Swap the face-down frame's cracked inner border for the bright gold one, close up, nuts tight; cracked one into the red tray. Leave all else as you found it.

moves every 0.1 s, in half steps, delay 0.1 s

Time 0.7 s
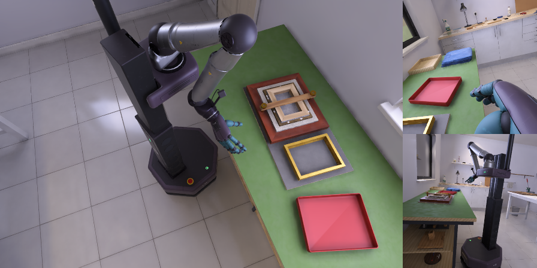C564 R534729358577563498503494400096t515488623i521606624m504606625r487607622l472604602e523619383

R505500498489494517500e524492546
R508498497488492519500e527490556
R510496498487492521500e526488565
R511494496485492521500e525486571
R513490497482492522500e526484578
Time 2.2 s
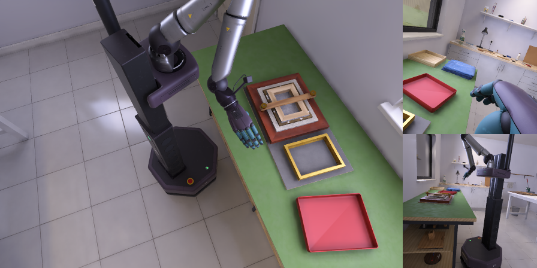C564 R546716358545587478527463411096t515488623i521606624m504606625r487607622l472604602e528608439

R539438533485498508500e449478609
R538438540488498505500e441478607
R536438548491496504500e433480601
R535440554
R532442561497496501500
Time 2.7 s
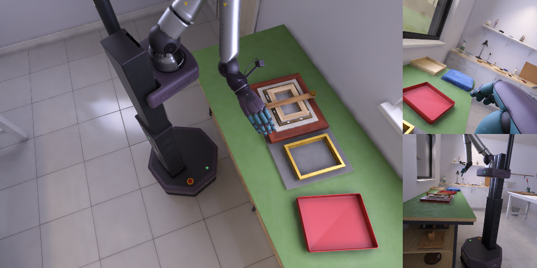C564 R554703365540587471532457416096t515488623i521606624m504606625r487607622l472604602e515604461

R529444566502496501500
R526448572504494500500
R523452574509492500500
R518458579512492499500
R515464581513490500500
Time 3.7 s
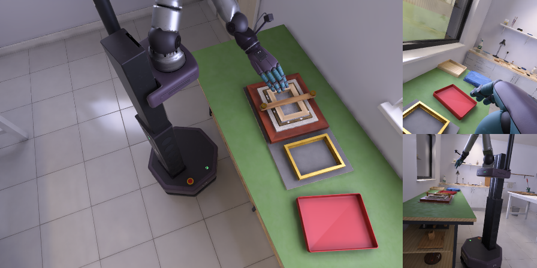C564 R563685400542590489542470415096t515488623i521606624m504606625r487607622l472604602e476596480

R497484581522484505500
R493486580522484505500e432484488
R492488574521484504500
R491488572520484505500
R490490564518484505500
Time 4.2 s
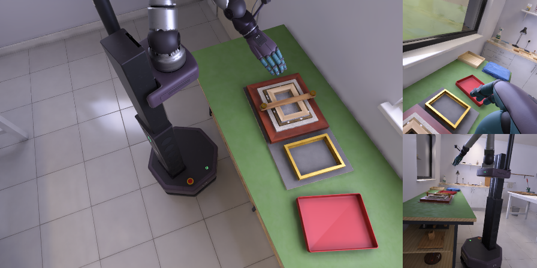C564 R562682418539592508552484416096t515488623i521606624m504606625r487607622l472604602e462593478

R488490559518486505500
R489492553516488504500e463492485
R490492546513488505500e469496491
R492494538512490504500
R492494529510492503500
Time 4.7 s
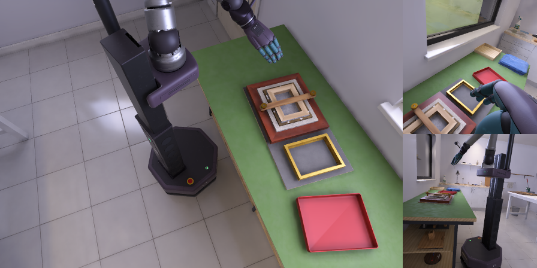C564 R559680432535591522561496421096t515488623i521606624m504606625r487607622l472604602e454591475

R494496521508494502500
R495496513
hold
R499500502502498501500
hold
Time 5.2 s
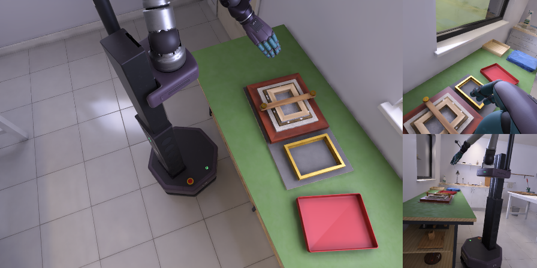C564 R558679436533591527563500423096t515488623i521606624m504606625r487607622l472604602e452590473

hold
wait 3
R500498496
hold
hold
R500500496
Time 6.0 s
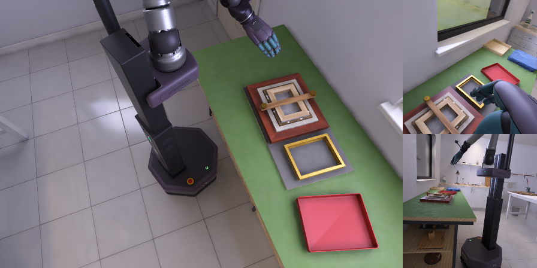C564 R558679436533591527564500423096t515488623i521606624m504606625r487607622l472604602e452590472

hold
hold
hold
hold
R499506497e499512506
R499518497e499524506
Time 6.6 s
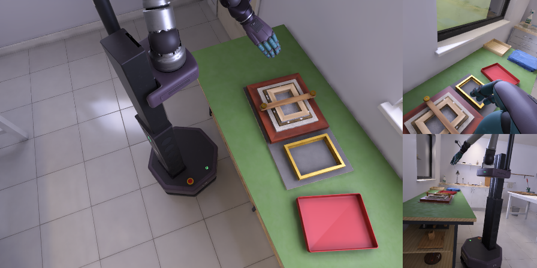C564 R558679436533591527564500423096t515488623i521606624m504606625r487607622l472604602e452590472

R499536497e498538504
R501550498e501546498
R501564498e507548495
R500564496e507548495
R500558496e504550496
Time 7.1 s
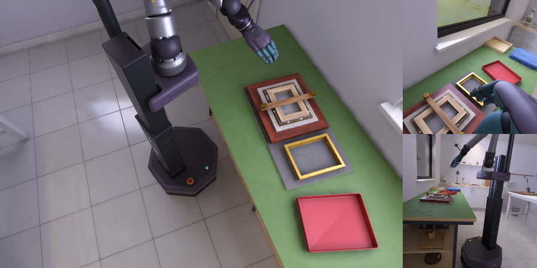C564 R558690436533591527564500423096t515488623i521606624m504606625r487607622l472604602e453599472

R500552496e500552500
R499550497e499554502
R499550497e499554502
R499552497e500552500
R499550497e497552501
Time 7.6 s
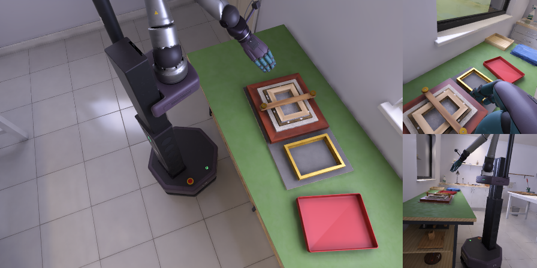C564 R558702436533591527564500423096t515488623i521606624m504606625r487607622l472604602e453610472

R499552497e500552500
R501550498e499552502
R501548498e498554504
R501538498e492558507
R499524497e490542506
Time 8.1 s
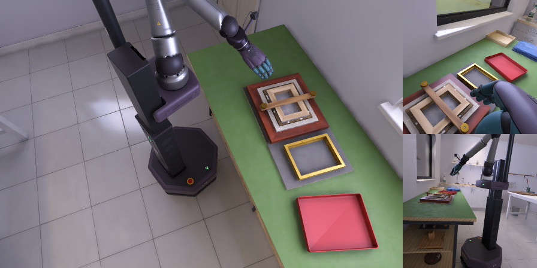C564 R558712436533591527564500423096t515488623i521606624m504606625r487607622l472604602e452622472

Re494522504
hold
hold
B500499499
B500492494
B500481486
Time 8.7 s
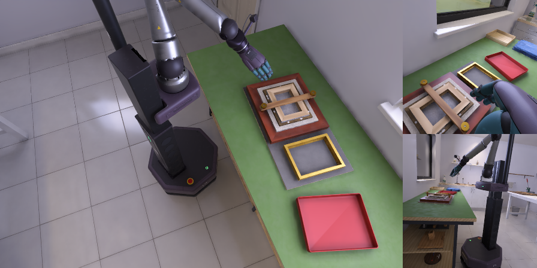C564 R558713435533591527564500423096t515488623i521606624m504606625r487607622l472604602e453625472

B499467476
B499456467
B498447461
B498441457
B497438454
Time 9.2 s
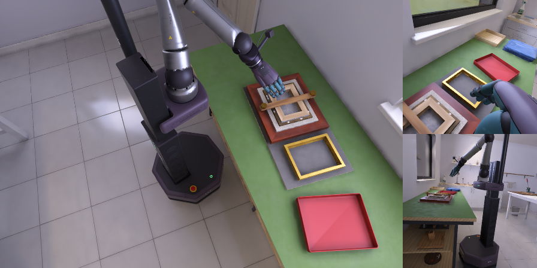C564 R573714405535591523554500416096t515488623i521606624m504606625r487607622l472604602e474624451

B497438453
B497440455
B498445459
R498500499 B499453465
B499463472
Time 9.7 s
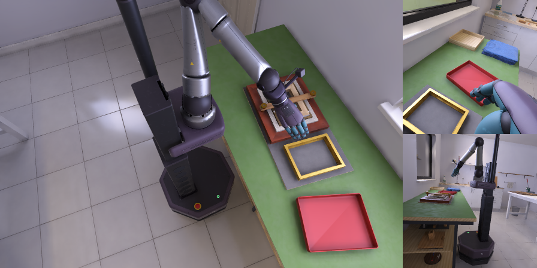C564 R588714358539591517540500408096t515488623i521606624m504606625r487607622l472604602e497625422

B499475481
B500488491
hold
hold
hold
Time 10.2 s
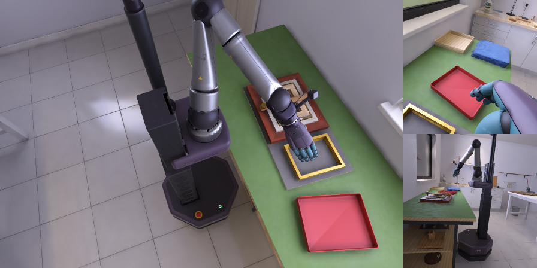C564 R590714345540591515536500407096t515488623i521606624m504606625r487607622l472604602e501625415

hold
hold
hold
hold
hold
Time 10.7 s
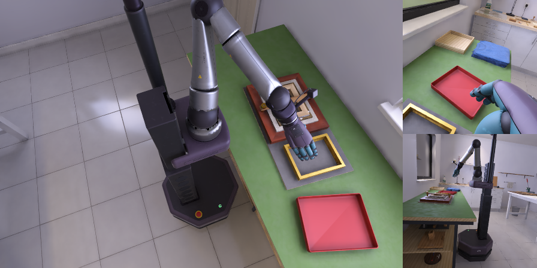C564 R590714345540591515535500406096t515488623i521606624m504606625r487607622l472604602e501625415

hold
Ri501500500r500487501l500497502
Ri502500500m501500500r500460494l502476507
Ri502500500m502500500r502439468l506444494
Rm502500500r503449451l507439465
Rr502475457l504462454
Rr501495478l501491465
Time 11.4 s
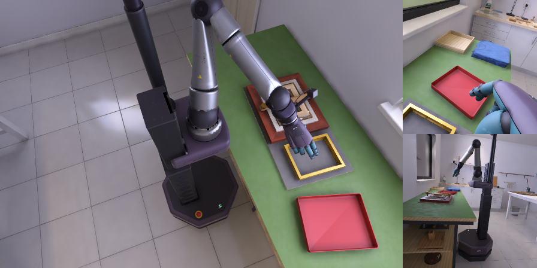C564 R590714345540591515535500406096t515488623i523606624m506606625r490541583l478540584e501625415

Rl500500488
Rt500502501i501497501m500498500r500501494l501501495
R495506511t500512501i501485501m500488500
R489516530t500511501
R484530559505504503500t500513501i500489500m500488500
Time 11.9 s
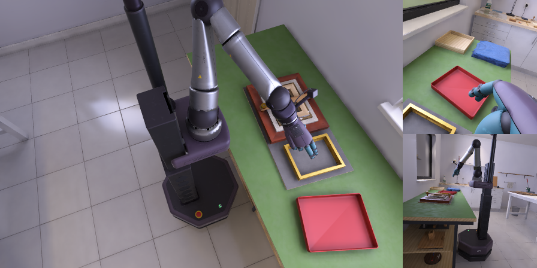C564 R590714346540591515535500407087t515495624i524595626m506599625r490540566l479539560e500626416

R477542580512508508500t500512500i500490500m500488500
R474552596521514513500t500512500i500488500m500488500
R471558606526516515500t500511500i500489500m500488500
R470560608529518517500t500511500i500495500m500488500
R469560610532518516500i500495500m500495500
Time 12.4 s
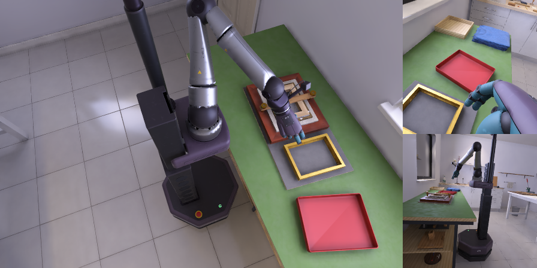C564 R585724366535591523527513405052t515512625i524579626m506581625r490540566l479539560e494640433

R469558610530520515500t500502500m500496500
R468558612528524516500i500499500
R467558613520530517500t501511498i499493499m500492498r500500498l500501499
R468560616513538518500t500502500i500498500m500499500r501500500l500501500
R470558617502550523500i499500500r500500501
